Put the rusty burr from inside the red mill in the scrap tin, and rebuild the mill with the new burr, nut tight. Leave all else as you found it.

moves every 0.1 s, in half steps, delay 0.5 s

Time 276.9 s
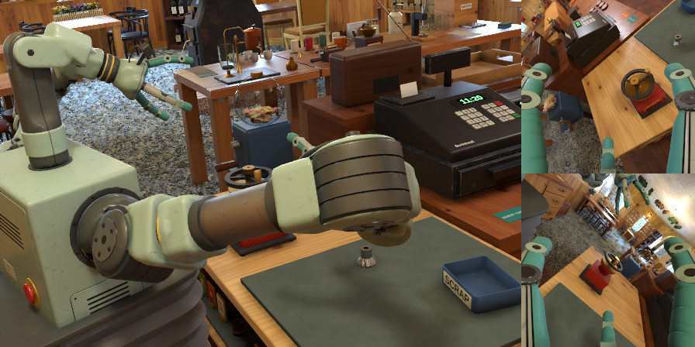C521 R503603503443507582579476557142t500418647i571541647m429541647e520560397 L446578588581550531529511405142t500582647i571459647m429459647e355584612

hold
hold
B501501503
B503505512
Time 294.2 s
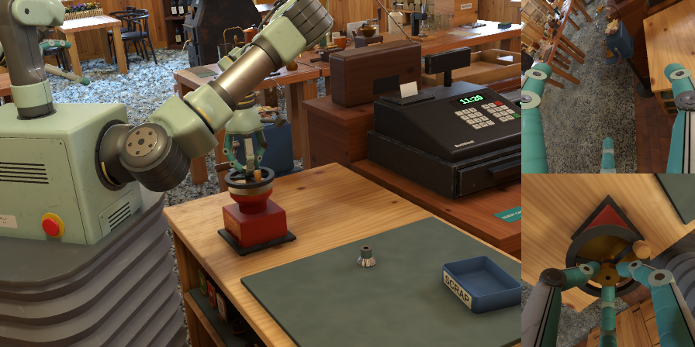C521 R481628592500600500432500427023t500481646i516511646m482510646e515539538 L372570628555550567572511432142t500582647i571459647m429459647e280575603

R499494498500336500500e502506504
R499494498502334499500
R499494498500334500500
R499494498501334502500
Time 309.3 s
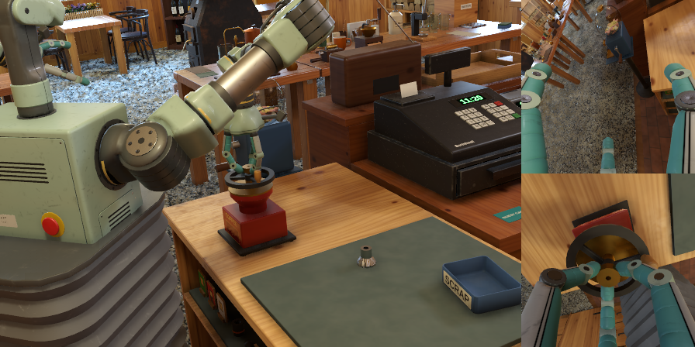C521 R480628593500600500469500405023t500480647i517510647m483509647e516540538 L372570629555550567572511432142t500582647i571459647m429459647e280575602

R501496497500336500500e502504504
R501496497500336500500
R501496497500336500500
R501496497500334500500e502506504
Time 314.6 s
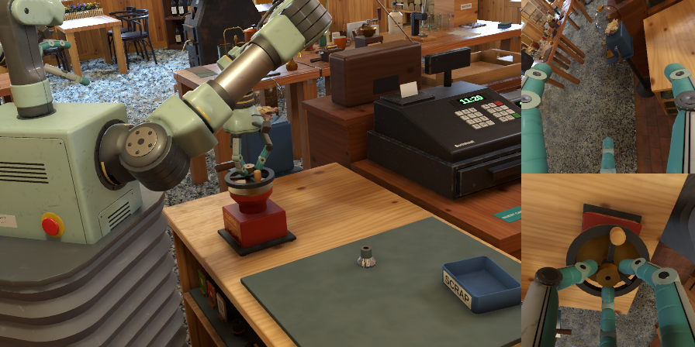C521 R481627593500600500401500489030t500477647i520512647m480511647e515538539 L372570628555550567572511432142t500582647i571459647m429459647e280575603

R501496497500386500500t500514494i484490491m519492490
R500496496500366500500t500512495i487491493m516493492e502508504
R500496496500356500500t500509496i490492494m514495494
R500496496500352500500
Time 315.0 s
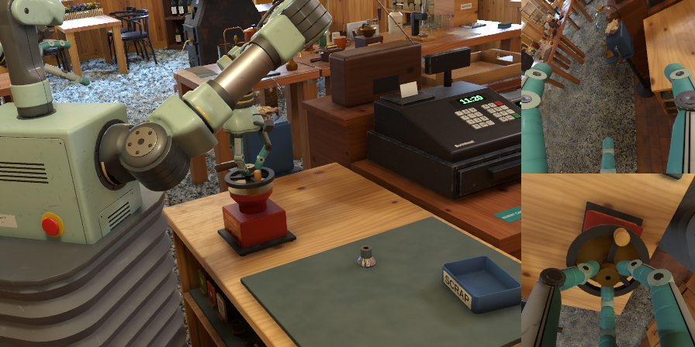C521 R481627592500600500403500477025t500479647i517510647m481509648e515538538 L372570629555550567572511432142t500582647i571459647m429459647e280575603

R500496496501352502500t500510496i489491494m514495493
R501496497501352502500t500512495i487491493m516494492e504506503
R501496497501352502500t500513494i485490491m517493491
R501496497500352500500i484490491m518493491
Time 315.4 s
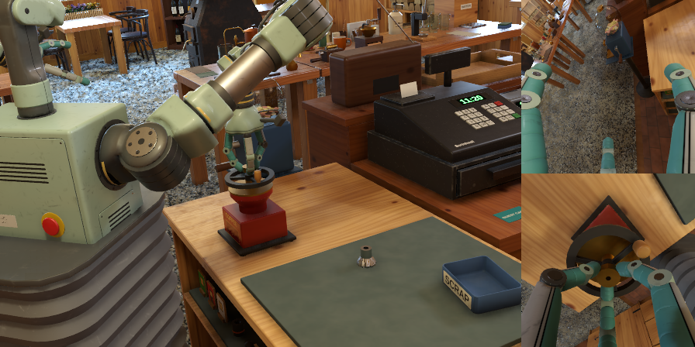C521 R481628593500600500431500428023t500481647i516510647m482509647e515539539 L372570629555550567572511432142t500582647i571459647m429459647e280575603

R501494497500352500500t500511495i487491493m516494493e502506504
R501494497500350500500t500513494i485490491m517493491
R501494497500350500500t500511495i487491493m516494492
R501494497501350502500t500513494i485490491m517493491
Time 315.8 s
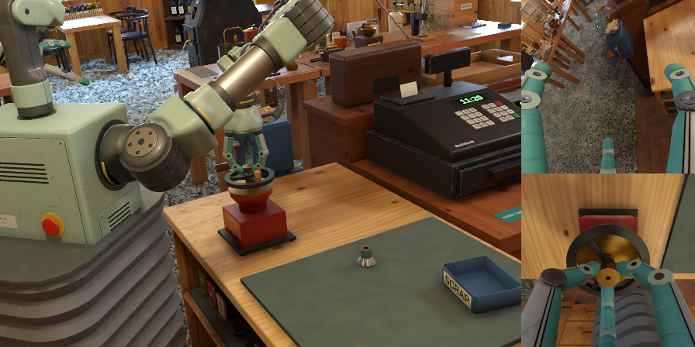C521 R480628593500600500501500400023t500480647i517510647m483509647e515539538 L372570629555550567572511432142t500582647i571459647m429459647e280575603

R501494497501352502500i484489491m518493491e501504502
R501494497501352502500
R501494497500356500500
R501494497500370500500e502504504
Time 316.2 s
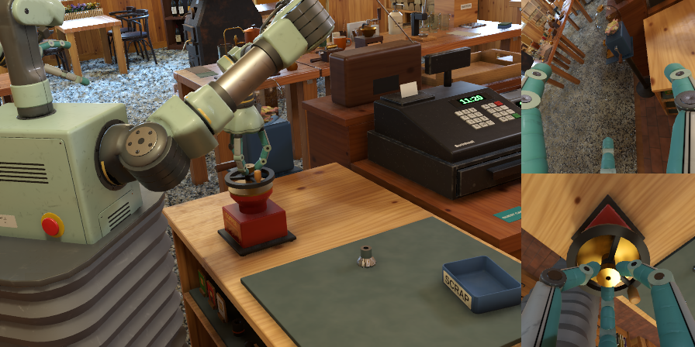C521 R480627592500600499571500430023t500481647i517510647m483509647e516540538 L372570629555550567572511432142t500582647i571459647m429459647e280575603

R499496498500394500500
R499498498500430500500
R501498497500462500500
Rt500511495i486492492m514493492
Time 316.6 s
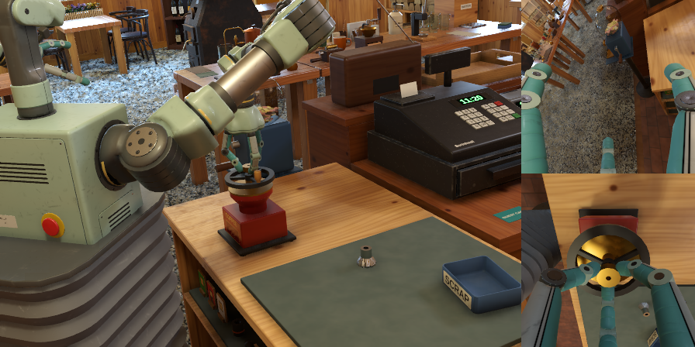C521 R481627592500600500600500500023t500481646i517509647m483510647e516540538 L372570628555550567572511432142t500582647i571459647m429459647e280575603

Rt500509496i488493494m512495494
hold
R499498498i487493494m511494495
hold
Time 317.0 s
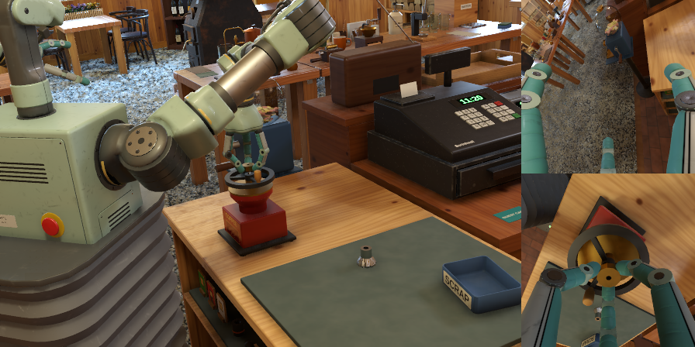C521 R481627592500600500586500552023t500481646i518509647m484510646e516540538 L372570628555550567572511432142t500582647i571459647m429459647e280575603

hold
hold
R499498498
hold
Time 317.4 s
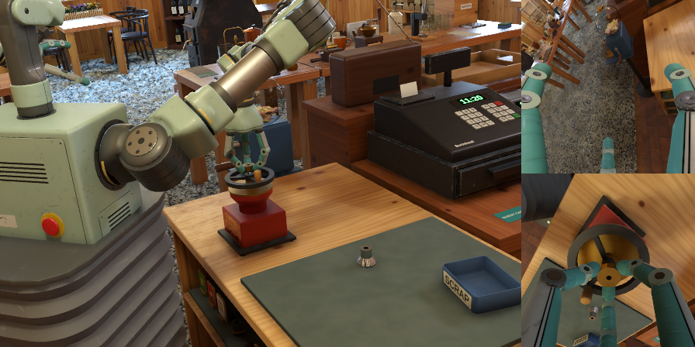C521 R481627592500600499583500555023t500481646i518509647m484510646e516540538 L372570628555550567572511432142t500582647i571459647m429459647e280575603

hold
R499496498500486500500
R499492498500472500500
R499486498500460500500
R499480498501452502500i486492493m513494494
R499474498501450502500t500511496i484491492m514493493
R499470498501454502500t500509496i486492493m512494494
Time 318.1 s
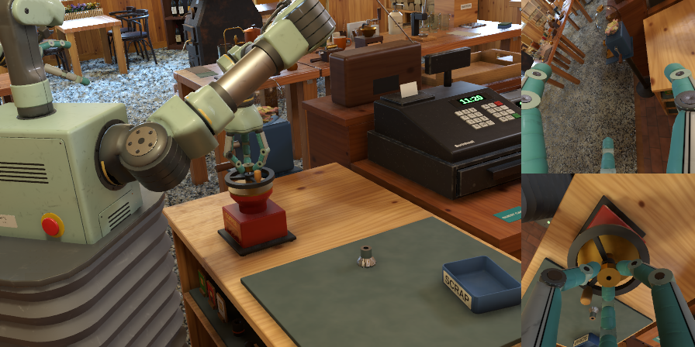C521 R481627592500600499583500555023t500481646i518510647m483510647e516540538 L372570628555550567572511432142t500582647i571459647m429459647e280575603

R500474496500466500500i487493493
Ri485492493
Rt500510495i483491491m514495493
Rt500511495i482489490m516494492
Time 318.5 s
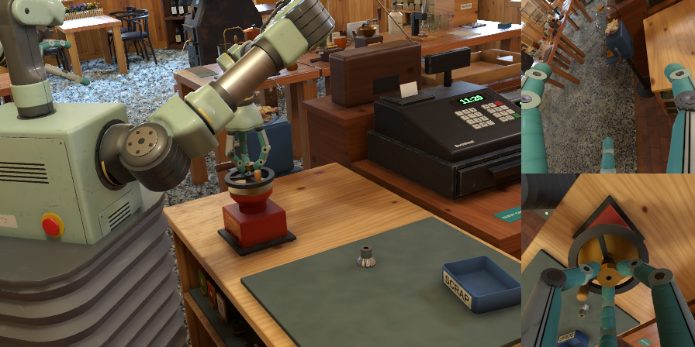C521 R480626593500600499573500568023t500481646i518510647m484510647e516539538 L372570628555550567572511432142t500582647i571459647m429459647e280575603

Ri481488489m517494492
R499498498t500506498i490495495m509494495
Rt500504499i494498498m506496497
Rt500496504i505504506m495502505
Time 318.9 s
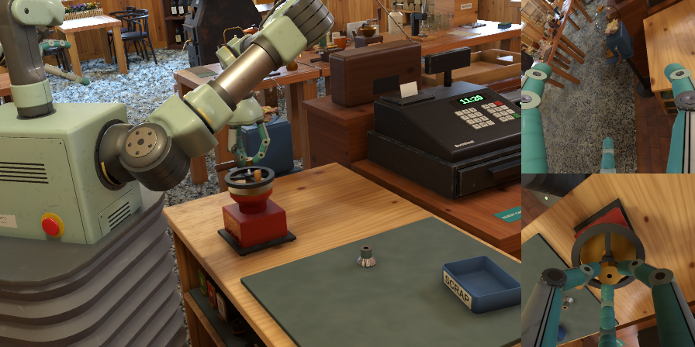C521 R480622593500600500557501582023t500482646i518511647m483509646e515538537 L372570628555550567572511432142t500582647i571459647m429459647e280575603

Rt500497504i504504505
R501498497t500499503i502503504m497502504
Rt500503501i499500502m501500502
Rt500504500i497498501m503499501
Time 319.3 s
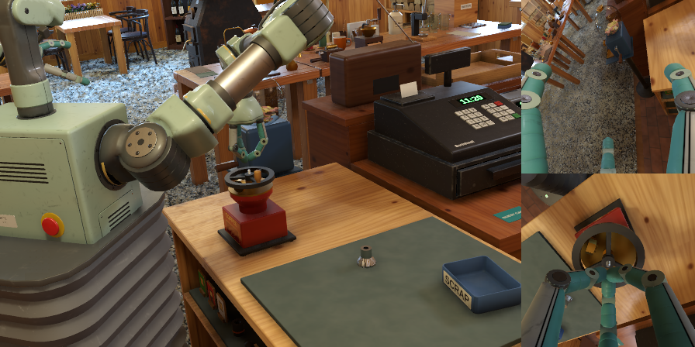C521 R480622593500600499556501583000t500491642i506502640m494504641e515537537 L372570629555550567572511432142t500582647i571459647m429459647e280575603

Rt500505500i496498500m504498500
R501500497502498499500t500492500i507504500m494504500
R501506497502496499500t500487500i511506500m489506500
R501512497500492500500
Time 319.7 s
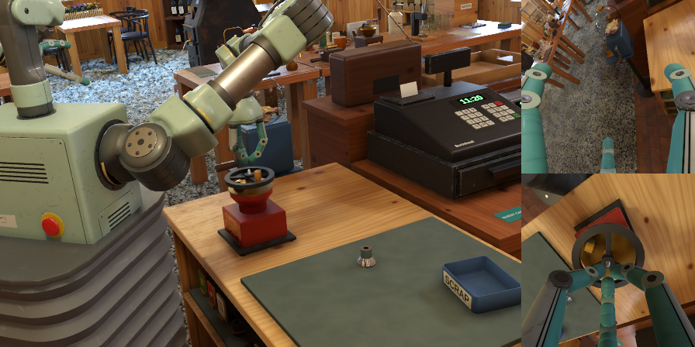C521 R480622593500600499556501583007t500488646i510506646m490505646e515537537 L372570628555550567572511432142t500582647i571459647m429459647e280575603

R501516497500486500500
R501518497500482500500
R501520497500478500500e507520510
R500520496500476500500
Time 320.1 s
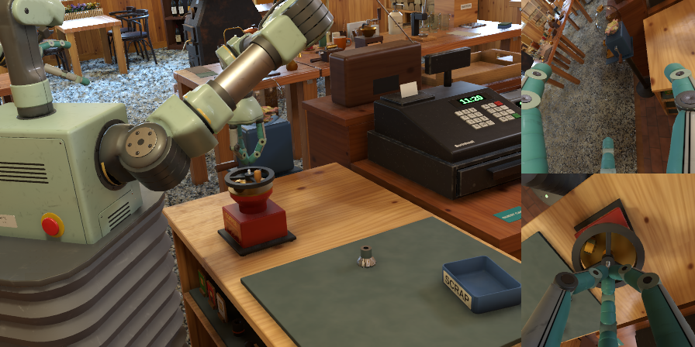C521 R480622593500600499556500583003t500491647i508505647m492505647e515538537 L372570628555550567572511432142t500582647i571459647m429459647e280575603

R500520496500476500500
R501520497500476500500
R499520498500476500500
R499520498500478500500
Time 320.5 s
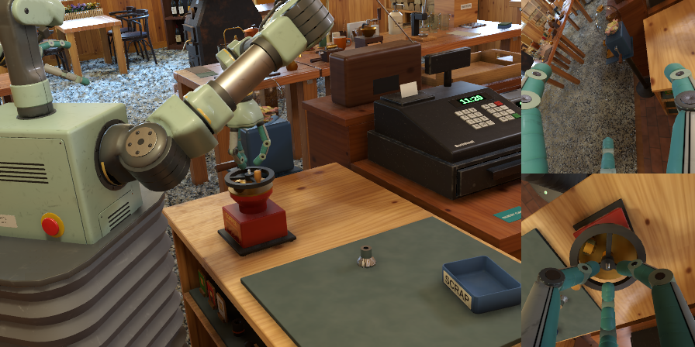C521 R480625593500600500550500586026t500479646i518511647m482511647e516539538 L372570628555550567572511432142t500582647i571459647m429459647e280575603

R499518498501482502500
R501516497501488502500
hold
hold
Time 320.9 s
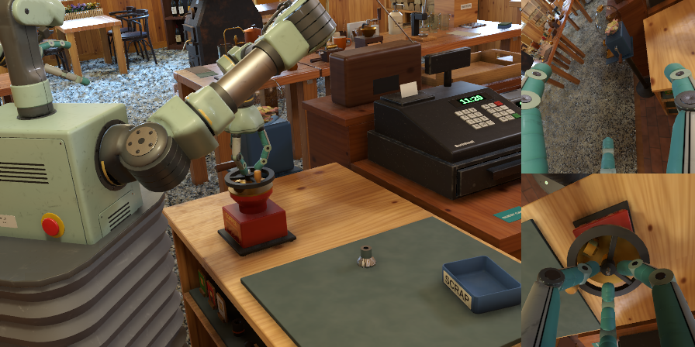C521 R480628592500600500540500592027t500479646i518511647m481511647e517541538 L372570628555550567572511432142t500582647i571459647m429459647e280575603

R501500497502498499500
hold
hold
hold
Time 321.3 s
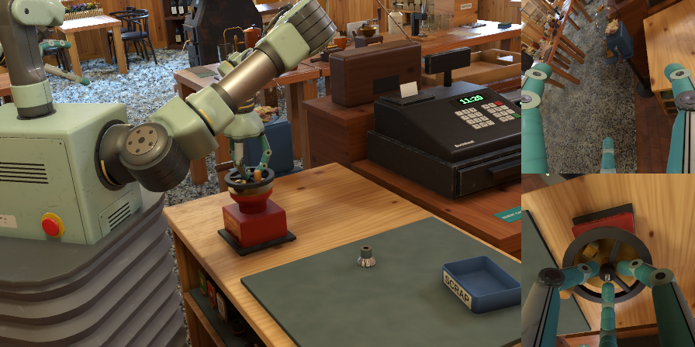C521 R480631593500600500531500595027t500479646i518511647m481511647e517543540 L372570629555550567572511432142t500582647i571459647m429459647e280575603

Rt500505500i495497500m505497500
hold
Rt500505500i495497500m505497500
Rt500499500i495497500m505497500
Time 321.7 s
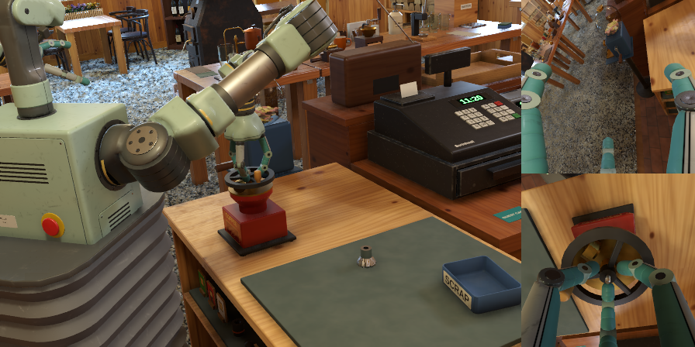C521 R480632593500600500529500596027t500479646i518511647m481511647e517543540 L372570628555550567572511432142t500582647i571459647m429459647e280575603

Rt500502499i497498498m504498498
Rt500508497i491495495m510494495
Rt500513494i485492491m515492491
Rt500514493i483491489m517490489
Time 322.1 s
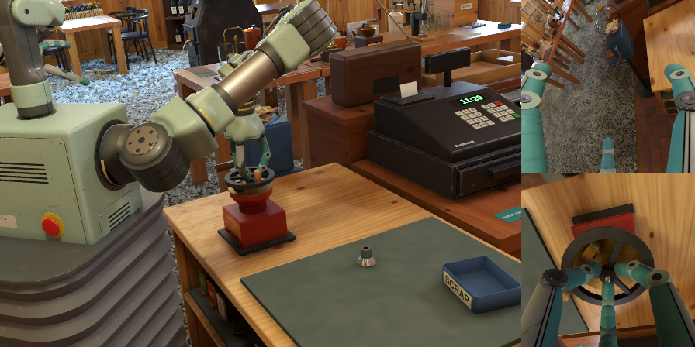C521 R480632593500600500529500596019t500482647i515509647m484509647e517543540 L372570628555550567572511432142t500582647i571459647m429459647e280575603

R498496496i483491490
R498490496
R499482498m516491490
R499474498
R501468497
R501460497
R501458497
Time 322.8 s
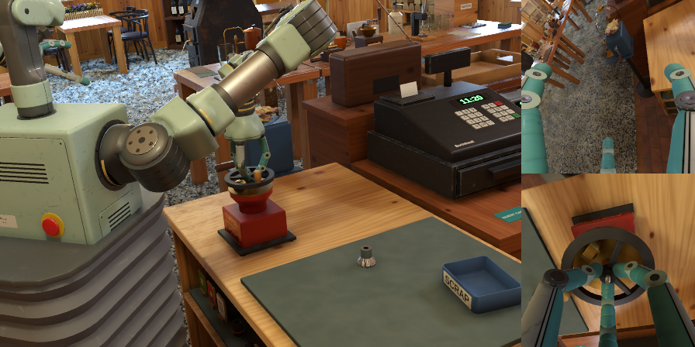C521 R480632593500600500529500596015t500484646i513507646m486508647e517543540 L372570628555550567572511432142t500582647i571459647m429459647e280575603

R501462497
R499470498
hold
hold
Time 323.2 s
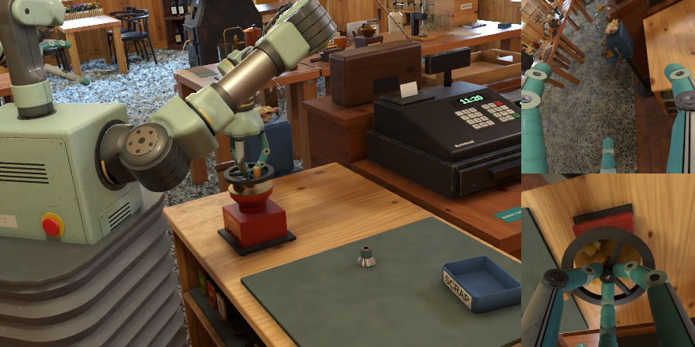C521 R480629593500600500529500596015t500484646i513508646m486508647e517542539 L372570629555550567572511432142t500582647i571459647m429459647e280575603

hold
hold
R515494494500502500500i484490490
R531494490504504498500
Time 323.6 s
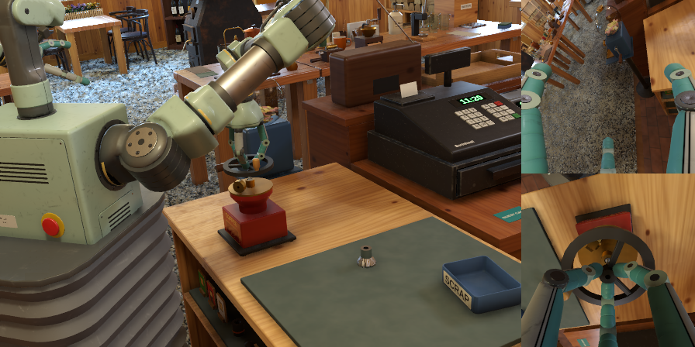C521 R480624593500600500529500596015t500484646i513508646m486508647e516539537 L372570628555550567572511432142t500582647i571459647m429459647e280575603

R562496485511508494500
R586498479521512489500e540516431
R600502476528516485500e546524416
R604508474533520480500
R600516476536524478500
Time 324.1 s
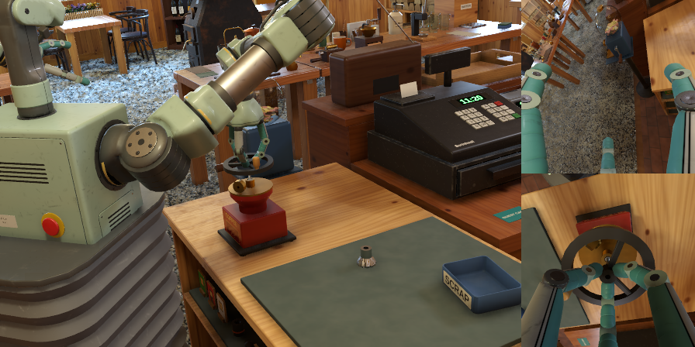C521 R481623593500600500529500596015t500484646i513507646m486508647e516538537 L372570629555550567572511432142t500582647i571459647m429459647e280575603

R597526478535526477500
R595542479531530481500
R596558480522532486500e535558454
R590576481506532499500
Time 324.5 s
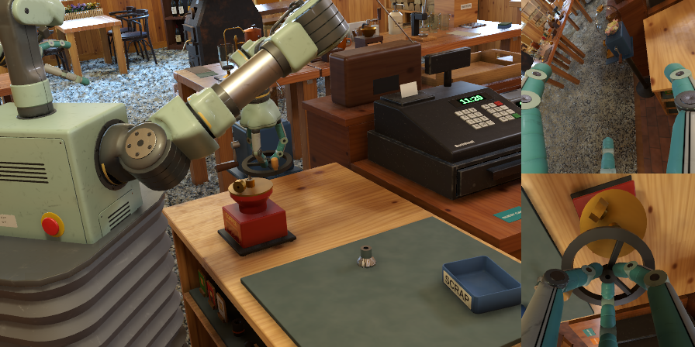C521 R494623590506599510535488593015t500484646i513507646m486508646e521540527 L372570629555550567572511432142t500582647i571459647m429459647e280575603

R580586484492532511500
R564590488482530521500
R550590491476528527500
R536592495470524529500
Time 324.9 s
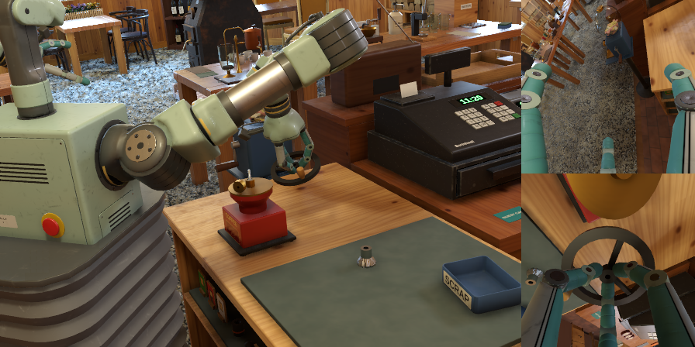C521 R510628588519595526545468583015t500483646i513507646m486508646e527545515 L372570628555550567572511432142t500582647i571459647m429459647e280575603

R528596497470522529500e495536575
R519602497473518526500e488534588
R513602500477514521500e483532591
R506588499e483530579
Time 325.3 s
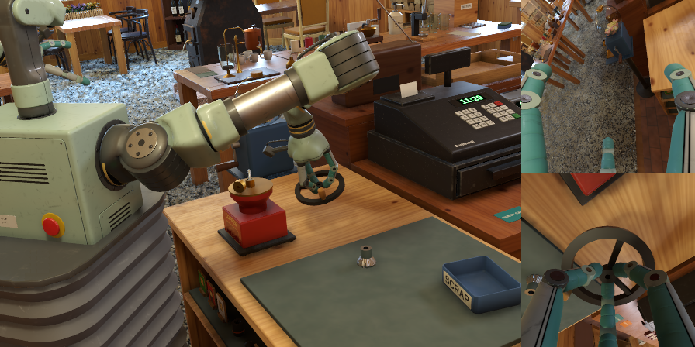C521 R522642586518596520560474575015t500483646i513507646m486508646e531554513 L372570628555550567572511432142t500582647i571459647m429459647e280575603

R502570499e487526557
R499548498e492520536
R498532496500502500500
R499516498
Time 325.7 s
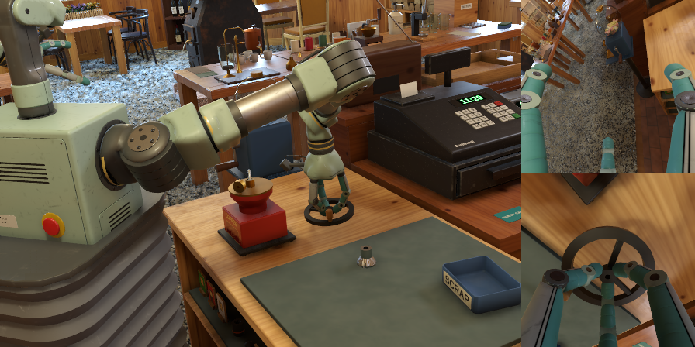C521 R526660585503600501572497570015t500483646i513507646m486508646e531561526 L372570628555550567572511432142t500582647i571459647m429459647e280575603

hold
R499500498
hold
hold
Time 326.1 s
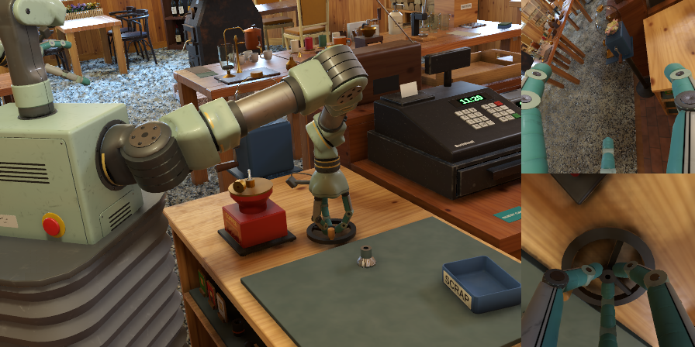C521 R527669585500600498573501569015t500483646i513507646m486508646e529564532 L372570629555550567572511432142t500582647i571459647m429459647e280575603

Rt500510495i488493493m512493493
R498492496t500503499i496497498m504498498
R498478496t500499500i501500500m499500500
R498456496t500498500i502501500m498501500
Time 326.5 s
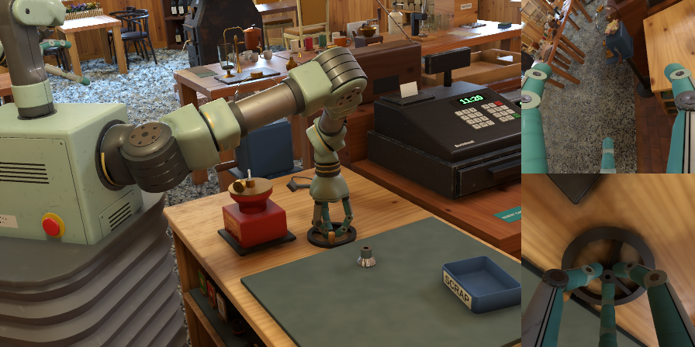C521 R527671585500600498573501568015t500483646i513507646m486508646e529565533 L372570628555550567572511432142t500582647i571459647m429459647e280575603

R496418497502498499500t500497500i502502500m498501500
R494386497504496498500t500495500i505503500m495503500
R485362497505492497500t500487500i512507500m488507500
R472352494509486495500t500489500
R452352494512482493500i508505500
R434358492514478492500e480422445
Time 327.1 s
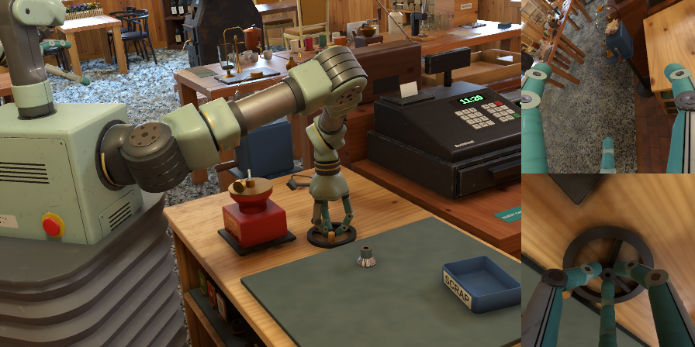C521 R527669585500600498573501568019t500482647i515508647m485508647e529564532 L372570628555550567572511432142t500582647i571459647m429459647e280575603

R412372493515476490500m499501500e475428454
R392388492517476489500
R373412491518476488500
R358434490518476486500
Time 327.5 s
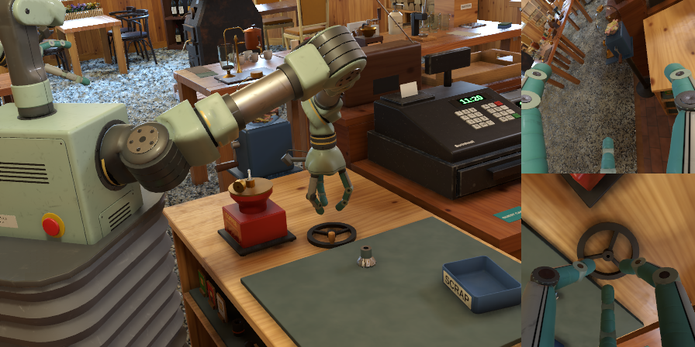C521 R525651585501600501571498571040t500471647i524513647m476513647e528552525 L372570628555550567572511432142t500582647i571459647m429459647e280575603

R348456488516476487500e456444528
R346474487514478488500e463466549
R355488487511482492500e476492565
R372500489508486494500e483510575
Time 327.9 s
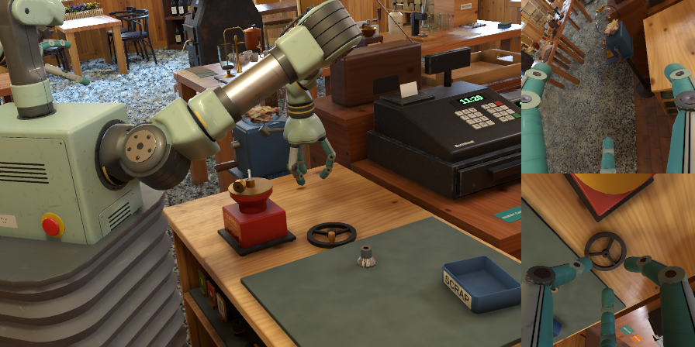C521 R514630585505599510562489578047t500469647i527515647m473515647e524541517 L372570628555550567572511432142t500582647i571459647m429459647e280575603

R405512492505490497500e490522571
R435518494e495524559
R466516496503496501500e501522536
hold
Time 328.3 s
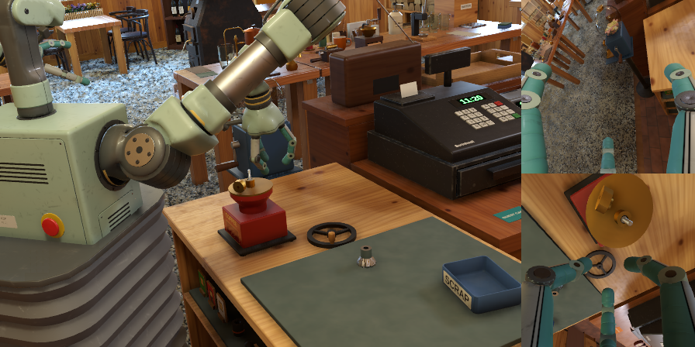C521 R489622583512597520549477584047t500469647i527515647m473516647e517531521 L372570628555550567572511432142t500582647i571459647m429459647e281575603

R494502497
hold
hold
hold
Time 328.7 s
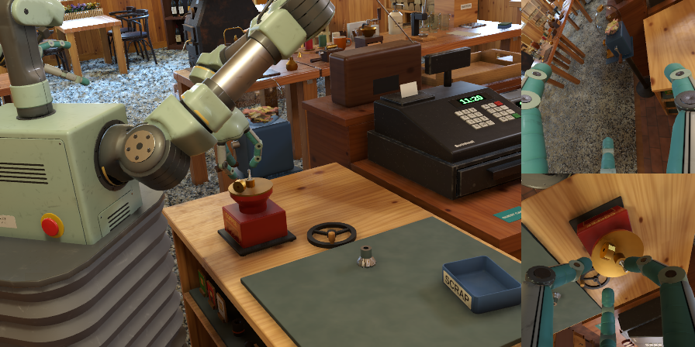C521 R475623583513596523544473586047t500469647i527515647m473516647e515533529 L372570629555550567572511432142t500582647i571459647m429459647e281575603

hold
hold
R503498496
R504498498
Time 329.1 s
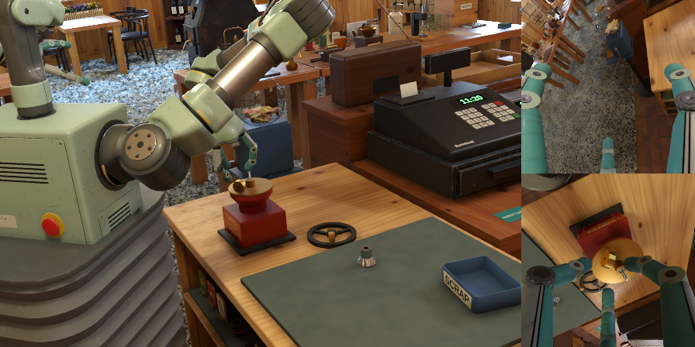C521 R473624582512596524543473586047t500469647i527515647m473516647e516534531 L372570628555550567572511432142t500582647i571459647m429459647e280575603

hold
hold
R501498497
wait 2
R501516497t500503499i496498499m503498499
R500534496t500507498i491495497m509495497
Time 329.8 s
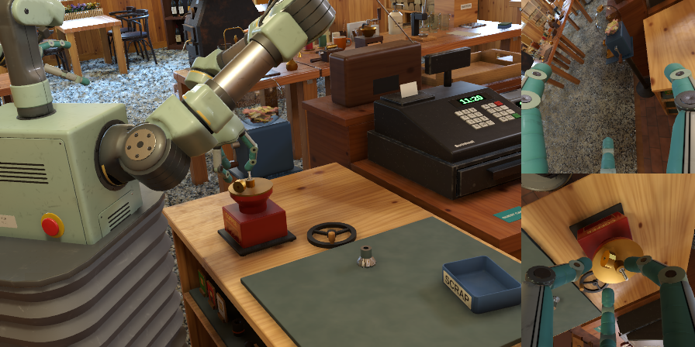C521 R473624582512596524543473586047t500469647i527515647m473516647e516534531 L372570628555550567572511432142t500582647i571459647m429459647e280575603

R500552496t500503499i496498499m504498499
R501558497t500506498i492496497m508495497
R501554497t500497502i504503502m496502502
R501542497t500497502
R500524496i506503502
hold
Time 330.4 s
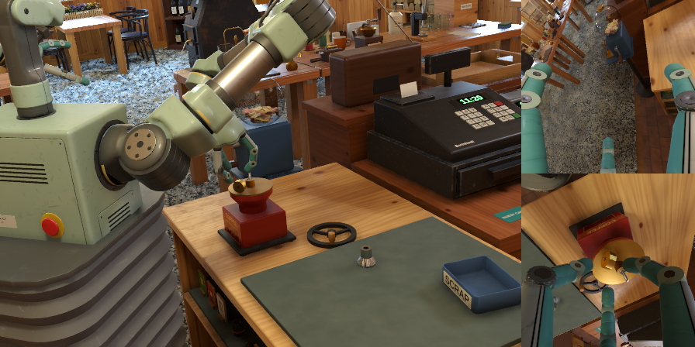C521 R473626582512596524543473586040t500471646i524514646m476514646e516535532 L372570628555550567572511432142t500582647i571459647m429459647e280575603

Rm499501500
hold
hold
Rt500506500i496498500m505498500
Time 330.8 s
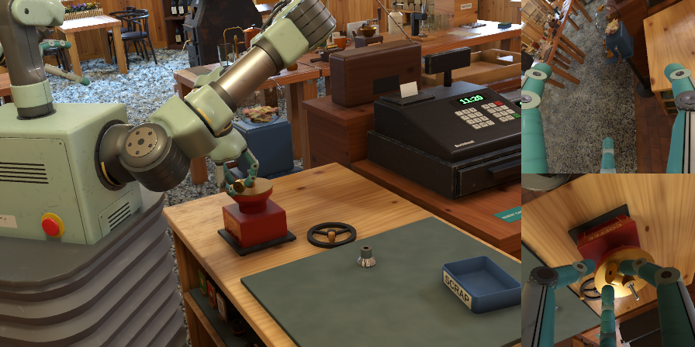C521 R473635583512596524543473586038t500472646i523514646m477513646e516540537 L372570629555550567572511432142t500582647i571459647m429459647e280575603

Rm504498500
Rt500506500i496498500m504497500
Rt500503500i496498500m504497500
Rt500503499i497498499m503498499
Rt500506497i493496497m507496497
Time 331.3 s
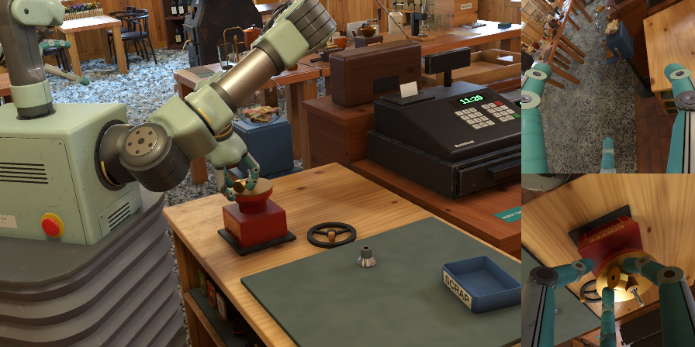C521 R473636582512596524543473586043t500471647i526515647m475515647e517541538 L372570628555550567572511432142t500582647i571459647m429459647e280575603

Rt500507497i492495496m508496496
R502498499i492496497m508496497
R501496502
R501494502
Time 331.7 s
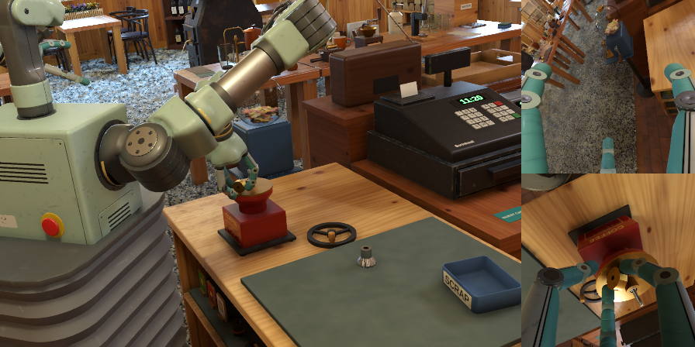C521 R473636582512596524543473586032t500477647i522513647m479512647e517541538 L372570629555550567572511432142t500582647i571459647m429459647e280575603

R500490500t500494502i498502501m501503501
R500484496i498503501
R499476494t500495502m502504501
R498470492i497501500e500488484
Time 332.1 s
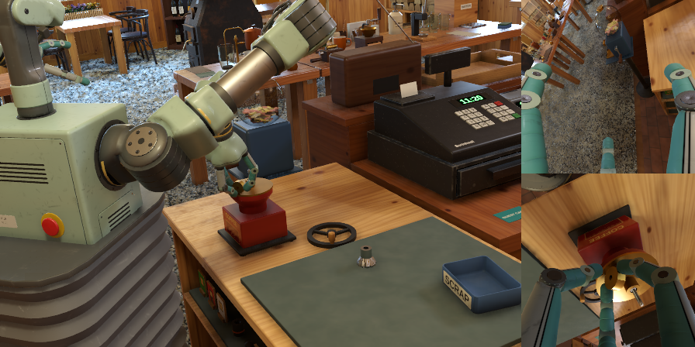C521 R473636582512596524543473586024t500484644i520509645m480509645e517541538 L372570628555550567572511432142t500582647i571459647m429459647e280575603

R498466492i496500500e500486482
R498466492m503500499e500486482
R499472494m504500499e498488488
Ri495499499m504499499
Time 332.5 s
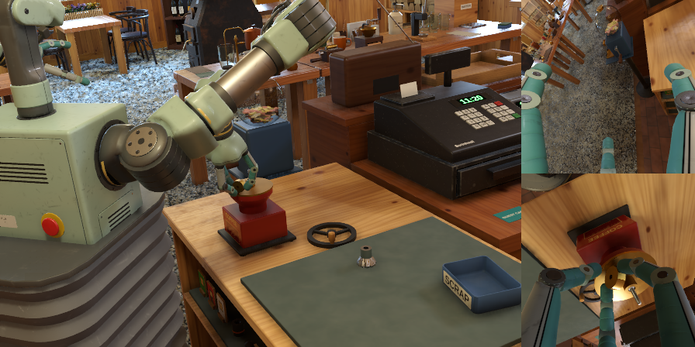C521 R473635583512596524543473586028t500481645i521510647m480510647e516540538 L372570629555550567572511432142t500582647i571459647m429459647e280575603

Ri495499498
R499494498m505499498
Ri495499498m505499498
Ri495499498m506498498
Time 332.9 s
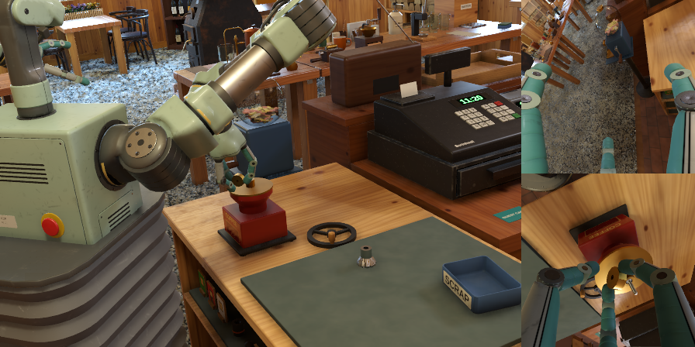C521 R473631582512596524543473586030t500479646i520512648m479512648e516538535 L372570628555550567572511432142t500582647i571459647m429459647e280575603

hold
Rm506498498
Ri494499497
R503496496m507499497
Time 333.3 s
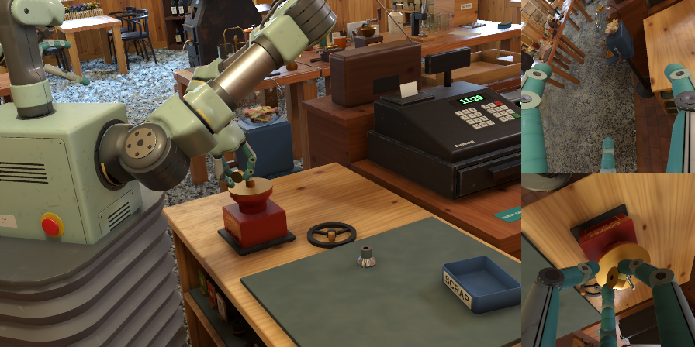C521 R473629582512596524543473586029t500479646i520511648m480512647e516537534 L372570629555550567572511432142t500582647i571459647m429459647e280575603

R510490490499504503500
R524484481497514506500
R546482464489532513500i493499498m507499498
R564484450480550522500
